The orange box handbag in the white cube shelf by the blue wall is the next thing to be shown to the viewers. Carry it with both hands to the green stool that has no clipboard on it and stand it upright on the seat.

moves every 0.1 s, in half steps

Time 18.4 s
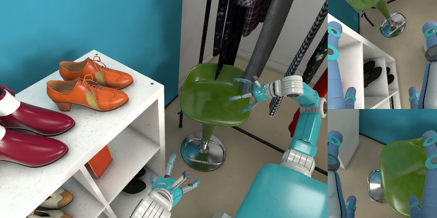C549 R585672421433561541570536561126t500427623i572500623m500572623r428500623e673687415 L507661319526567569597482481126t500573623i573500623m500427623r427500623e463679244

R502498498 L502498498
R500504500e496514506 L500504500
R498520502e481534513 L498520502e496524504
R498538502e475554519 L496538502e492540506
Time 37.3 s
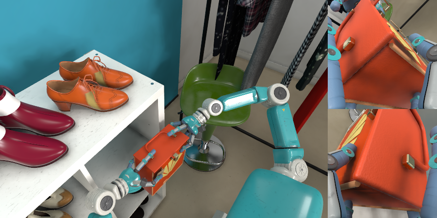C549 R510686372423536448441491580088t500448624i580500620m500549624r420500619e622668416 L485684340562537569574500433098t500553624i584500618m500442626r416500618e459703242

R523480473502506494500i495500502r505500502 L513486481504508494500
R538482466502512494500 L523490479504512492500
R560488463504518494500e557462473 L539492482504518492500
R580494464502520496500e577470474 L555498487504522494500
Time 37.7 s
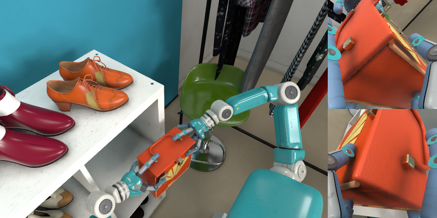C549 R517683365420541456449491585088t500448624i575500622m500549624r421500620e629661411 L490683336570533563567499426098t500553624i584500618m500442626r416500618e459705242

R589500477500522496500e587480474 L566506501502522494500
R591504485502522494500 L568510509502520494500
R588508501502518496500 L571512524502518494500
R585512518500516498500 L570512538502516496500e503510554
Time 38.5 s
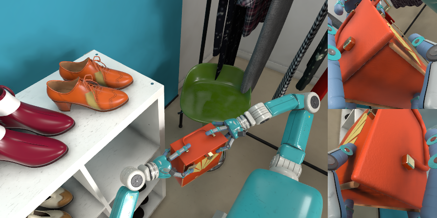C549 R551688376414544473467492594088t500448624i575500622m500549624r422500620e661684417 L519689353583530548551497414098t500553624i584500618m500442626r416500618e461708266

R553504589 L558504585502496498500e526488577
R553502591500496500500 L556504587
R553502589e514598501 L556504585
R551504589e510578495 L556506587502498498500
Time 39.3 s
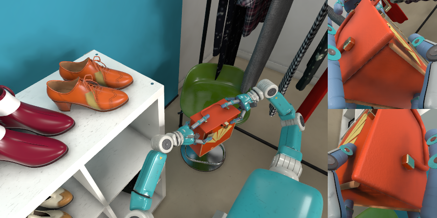C549 R573692415415544470463492593088t500448624i575500622m500549624r422500620e666722419 L542693391580530551554497416098t500553624i584500618m500442626r416500618e480703299

R518512583500488500500 L531514568502488498500
R502516582502482502500 L521518561502482498500
R488520579502478502500 L511522555502478498500
R478522579500476502500 L505526550502476498500m500536497
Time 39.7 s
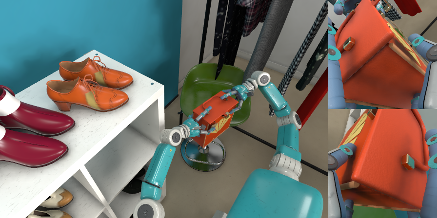C549 R574698433420544460452492587088t500448624i575500622m500549624r422500620e661721422 L546698405574530561564497423098t500553624i584500618m500442626r416500618e487703306

R474522577500474502500 L504526546502476498500
R472522577500474502500 L504526548502476498500
R474520571502478502500 L504526544502476500500
R477516561502480502500e421478524 L504522538502480500500
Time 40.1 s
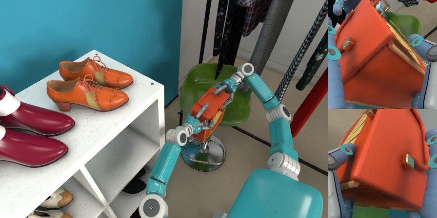C549 R569704449429544445436492577088t500448624i575500622m500549624r421500620e646716428 L546705416561530573577497437098t500552624i584500618m500441625r416500618e491702309

R484510547500486502500 L503514528502486498500
R488504533500492502500 L503508520502490498500
R495498518500496502500 L503502510502494500500
hold
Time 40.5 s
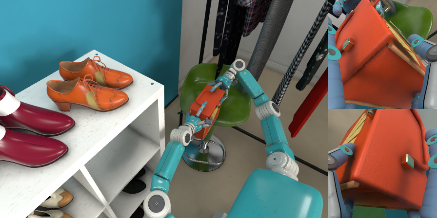C549 R566707456434544439430492571088t500447624i575500622m500549624r421500620e634713431 L546707421554529579583497444098t500552625i584500618m500441625r416500618e494701311

R502494502 L502498498
hold
hold
hold
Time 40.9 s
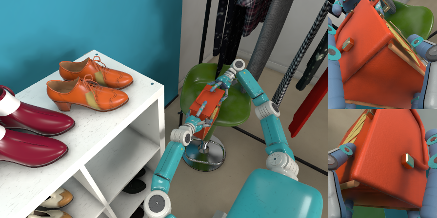C549 R566707456434544440430492571088t500447624i575500622m500548624r421500620e634713431 L546708421554529579583497444098t500552625i584500618m500440625r416500618e494701311

R502498502500500502500 L502500498
R500504504 L502506500
R500512506498498500500 L500512502500498500500
R498514508 L502516504
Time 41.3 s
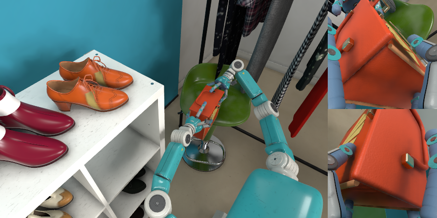C549 R565710457435544439429492570088t500447624i575500622m500548624r421500620e633713431 L546710422554529579583497445098t500551625i584500618m500440625r416500618e495702312

R498516508500498502500 L502518504502498500500
R498516508500498502500 L502518502502496500500
R500512506498498500500 L502512502
R500508504 L500508502
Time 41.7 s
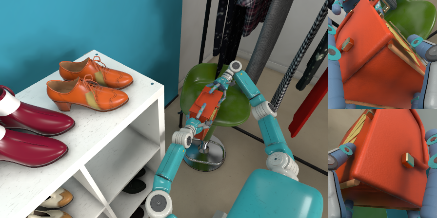C549 R565712459436544437428491568088t500447624i575500622m500548624r421500620e630714432 L546713423552529581584498446098t500551625i584500618m500440625r416500618e495703312

R500508504498500500500 L500508502
R500508504
L502506500
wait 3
R502504504 L502502500t500486500m500521501r499500499
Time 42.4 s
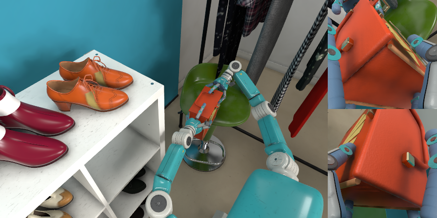C549 R565712459436544438427491568088t500447624i575500622m500548624r421500620e630714432 L546714423552528581585498447098t500551625i584500618m500440625r416500618e496704312

R502500504 L502498500t500499500i501500500m500502500r499500500
R502498502 L502496500t500501500m500499500
R504496502 L502494500498500500500t500502500m500498501
L502494498t500503500m500497501r501500501
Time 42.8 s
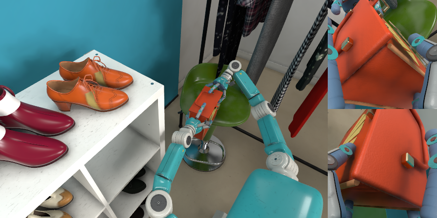C549 R565712459436544437427491568088t500447624i575500622m500548624r421500620e629714432 L546713424552529580584498447103t500553625i584500618m500437625r416500618e496703312

R502496500500500500500 L502494498t500510500i503500498m500494501r497500498
L502496500508502496500t500515500i507500495m500492499r493500495
L504498502516502495500t500513499i509500493m500492498
R502496498498502500500 L504500504518500493500t500510498i508500494m500494497r494500495
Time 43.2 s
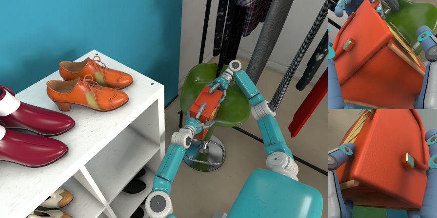C549 R565712459436545437427491568088t500447624i575500622m500548624r421500620e629713432 L546713424553524581584499446126t500568625i589500614m500428624r411500614e495707312

L504496504516500493500i506500495m500497498r495500496
R508498498498506500500 L504494504512504495500m500500499r496500496
R516498497498512500500 L502494504510506495500i502500498m500501500r497500497
R524498495498518500500 L500494504510502493500i502500498r500500499
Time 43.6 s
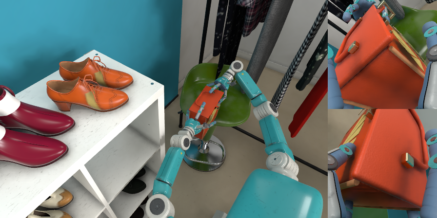C549 R566712459433545441431491571088t500447624i575500622m500548624r421500619e634714431 L547712425556514582583500444126t500573623i594500611m500427623r404500609e497714312

R530498494498524498500 L498492504512498493500i503500497r501500501
R532498492496526498500 L498490506514492491500
R533498490498528500500 L498490508514484491500
R531498490498526500500 L499492510514480491500i502500498r501500500
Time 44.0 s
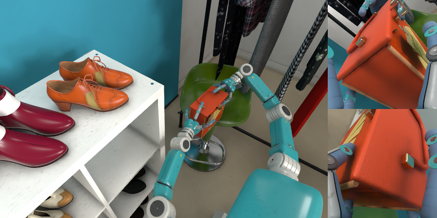C549 R573712458424546455445490583088t500447624i575500622m500548624r421500620e651715427 L545711427551504586586501449126t500573623i594500610m500427623r403500608e497718312

R529498489498526498500 L502490508514480491500r501500500e494430504
R524498495498524498500 L498490498510486495500r501500500e490428499
R522498501498522498500 L497490486r502500501e486458493
R522498507498526498500 L491494476500498498500r500500499e477466483
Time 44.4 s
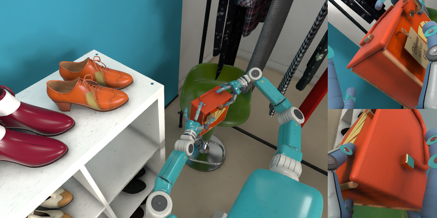C549 R578712458417547469460491591088t500447624i575500622m500548624r422500620e662716422 L544710426542496591591501458126t500573623i594500611m500427623r405500610e494706311

R526496509500530498500 L486488461498498500500r498500498e469450476
R528496507500532498500 L487480449496498502500r498500498e468426468
R526496507500532498500 L483480445492496504500r498500498e472412463
R526494505500532500500 L483476441488496505500r498500498
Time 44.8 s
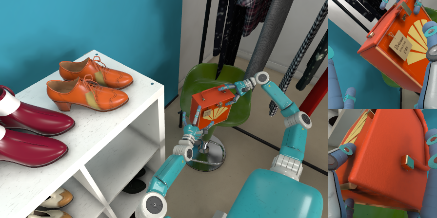C549 R583712460413548489482491598088t500447624i575500622m500548624r423500621e671719416 L541707417540499591591501460126t500573623i594500611m500427623r407500611e488691305

R524494505500532500500e537508472 L483472439484496505500r498500498
R522494507500532500500e533506474 L483470437484494505500r498500498
R522494507500532500500 L485470437484494507500r498500498
R522496509500530500500 L487472441486496507500r498500498
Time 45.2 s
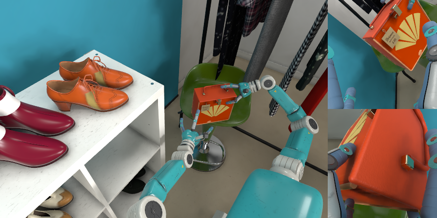C549 R588712462413548510506491599088t500447624i575500622m500548624r423500621e678721411 L537701403537512592593500463126t500573623i594500611m500427623r408500612e487669294

R519496511500526500500 L487474445486496505500r498500498
R517494513500526502500 L490480459490496503500
R517496513500526502500 L495484474494498504500
R517498515500526500500 L497492486
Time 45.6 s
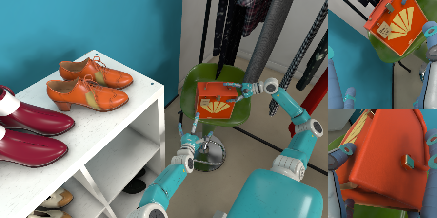C549 R592712466416548527526491596088t500447624i575500622m500548624r423500621e682722407 L535698395534520592594500465126t500573623i594500611m500427623r410500614e489658286

R515496513500526500500 L500494494498500502500
R513498511500524500500 L502498498
R510498509500518500500 L502498500500500500500
R506498504500510500500
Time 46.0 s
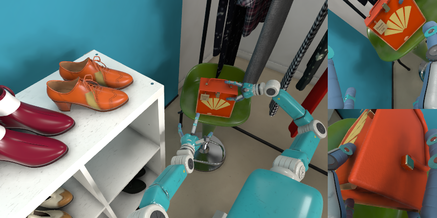C549 R594712469422548541542491590088t500447624i575500622m500548624r423500621e684721405 L535698394534521592594501465126t500573623i594500611m500427623r410500614e489657285

hold
Rm500462491 L502496498
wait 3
L502498500
hold
hold
